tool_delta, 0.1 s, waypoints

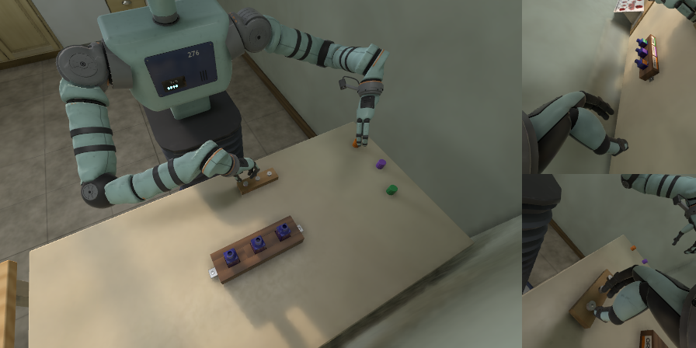R -43 660 423, 0 100 0, 86 0 51, 25, tips 13 21 104, 20 58 105, 5 58 105. L 298 522 473, 21 92 -33, 33 25 91, 45, tips 13 -10 105, 20 -68 106, 5 -68 105. Base. Camera 724, 1 83 55, 100 -1 0

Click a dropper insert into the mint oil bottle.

R500499523500500500499t500500500i500500500m500500500 L500501500500500500501t500501500i500499500m500500500 B501499500
